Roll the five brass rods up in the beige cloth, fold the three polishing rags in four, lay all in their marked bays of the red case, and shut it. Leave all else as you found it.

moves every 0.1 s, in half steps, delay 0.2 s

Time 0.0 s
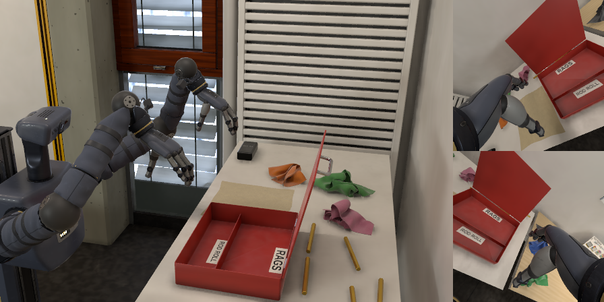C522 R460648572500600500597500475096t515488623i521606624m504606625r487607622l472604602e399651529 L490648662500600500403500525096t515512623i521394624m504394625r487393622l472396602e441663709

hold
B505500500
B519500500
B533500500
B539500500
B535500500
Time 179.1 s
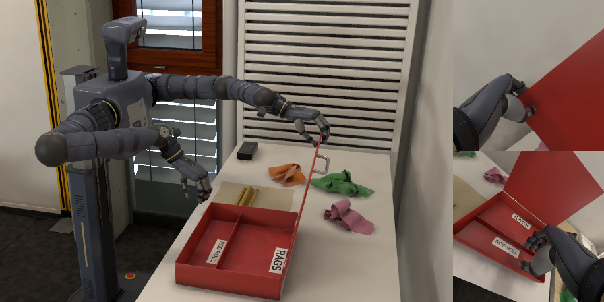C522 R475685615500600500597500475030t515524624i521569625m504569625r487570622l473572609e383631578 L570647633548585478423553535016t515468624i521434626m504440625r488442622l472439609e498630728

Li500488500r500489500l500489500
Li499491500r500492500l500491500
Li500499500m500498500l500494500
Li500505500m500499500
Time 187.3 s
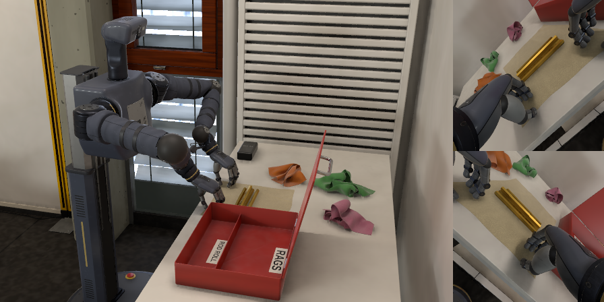C522 R485732687505600500600495496023t515528624i521566625m504567625r487567622l473569609e458647616 L498732734505600498411505545024t515473625i521434625m504434626r488433622l472431609e482659823

R502504499t500504500i500496500m500496500r500494500l500495500 L502504499t500494500i500505500m500506500r500505500l500506500
R504504500 L503504498
R508504498i500496500m500496500r500494500 L506504499t501494500i500505500m500506500r500505500l501506500
R511504499t501504500i500496500m500496500r500494500l500496500 L510504497t501494500i500505500m500506500r500506500l501506500
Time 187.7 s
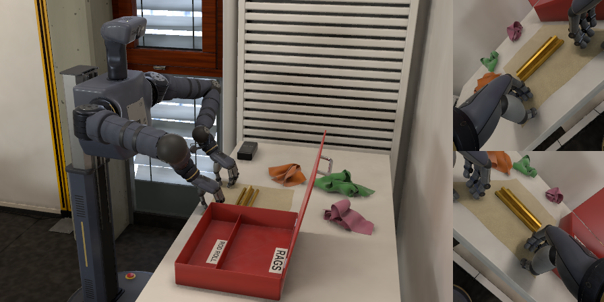C522 R485732687505600500600495496020t514529624i521564625m504565625r487564622l473567609e458647616 L498731734505600498411505545020t514472625i521436625m504436626r487435622l472434610e482659823

R511502499t501504500i500496500m500496500r500494500l500496500 L511504496t501494500i500505500m500506500r500505500l500506500e508496493
R509502500i500496500m500496500r500494500l500496500 L511504496i500505500m500506500r500506500l500506500
R509502500t500504500i500495500m500496500r501494499l500496500 L510504497t500493500i500505500m500506500r500506500l500506500
R506502499t500504500i500496500m500496500r500494499l500496500 Lt500494500i500505500m500506500r500506500l500506500
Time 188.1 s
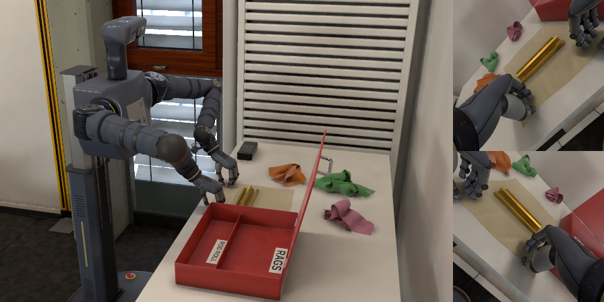C522 R486732687505600500600495495010t515534624i521559625m504560625r487556622l473561609e458646616 L499732733505600498411505545007t515465625i521442625m504444626r487442622l472441610e483658822

Ri500495500m500496500r500494500l500496500 Lt500493500i500506500m500506500r500506500l500506500
Rt500504500i500495500m500495500r500495500l500496500 Lt500492499i500506499m500505499r500506500l500506500
R502502499t500504500i500495500m500495500l500496500 Lt500493499i500506498r500505500
Rt500504500i500495499m500495500l500496500 Lt501494498i500503499
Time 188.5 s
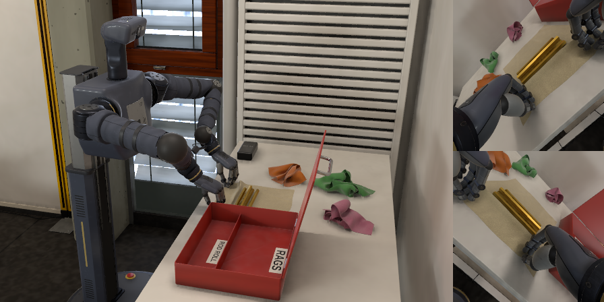C522 R487732687505600500600495495001t515538624i521554625m504555625r487550622l473557609e458646617 L500732733505600498411505545000t515460626i521448626m504451626r487449622l472448610e484658822

Rt500504500i500494498m500495500l500495500 Lt501489496i499506498m500503498
Rt500505500i500495499m500495500l500495500 Lt502483493i499509497m500505498
Rt500506500 Lt502480492i499511496m501506497
L502502499
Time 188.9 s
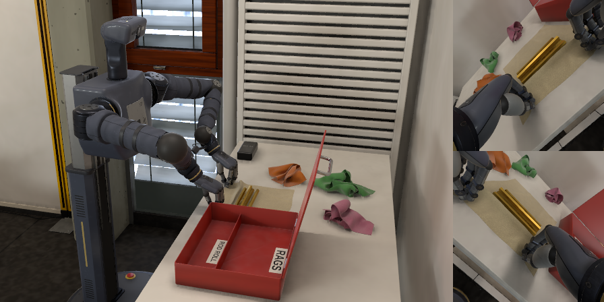C522 R487732687505600500600495495000t515541625i521551625m504550626r488547621l473551609e458646617 L500732733505600498411505545000t515458625i521449626m504452625r487453622l472452610e484658822

Rt501507497
Rt501515495i498491497m500495498
Rt502521492i498487495m500493497
Rt502521493
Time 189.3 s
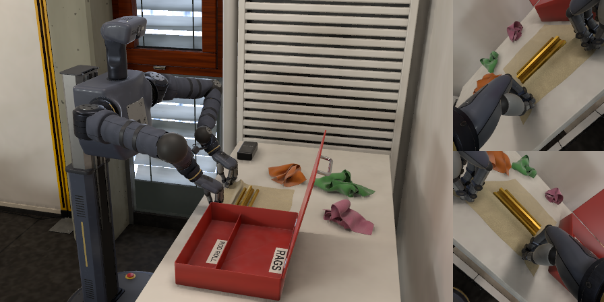C522 R487732687505600500600495495000t515542625i522551626m504548626r488547621l473549609e458646617 L500732733505600498411505545000t514456624i522450626m505453625r487453622l472452610e484658821

hold
Rt503520492
Rt503520492i498487495m502495497
R499502498499500498500 L500502500499500498500
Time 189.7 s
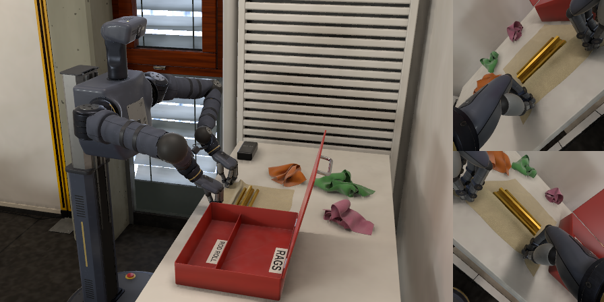C522 R488732687505600500600495495000t514544625i522550626m503547626r488547621l473549609e458646617 L500732733505600498411505545000t515457624i522450626m505453625r487453622l472452610e484658821

R497502499499502494500 L500502500496498493500
R496502500499502487500 L498502501493498488500
R493502504499502478500e516500528 L497502502491498480500
R492502507499502473500e552428599 L495502503489498476500e490514506
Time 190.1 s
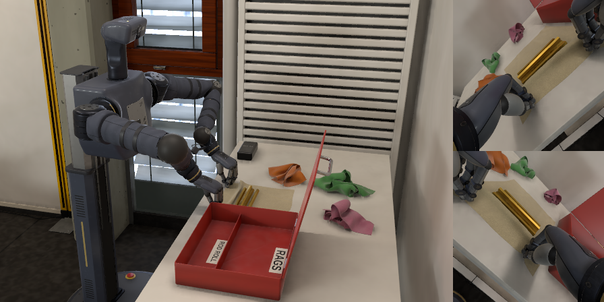C522 R487732687509600499599491495000t514545625i522551626m504546626r488547621l473549609e458647617 L500732733508600496411509544000t515456624i522450626m505453625r487453622l472452610e483659822

R495502503499502473500e563390658 L495502503488498475500
R499500498497504474500e541426645 L496502505488496475500
R499500498497504483500e517478578 L495502503491496480500
L496502498493498488500
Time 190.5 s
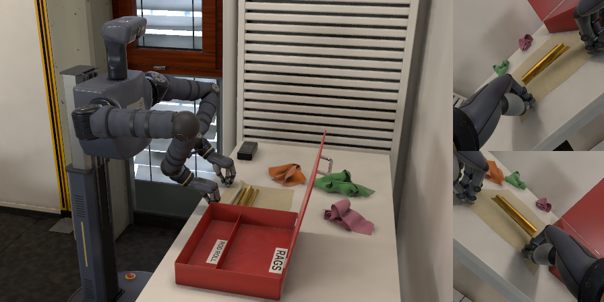C522 R487732687528596498596472494000t514546625i522551626m504546625r488547621l473549609e467635635 L500732733526596488413529541000t515456624i522449626m505453625r487453622l472452610e481662823

L497500495496500493500
hold
R501498502
hold
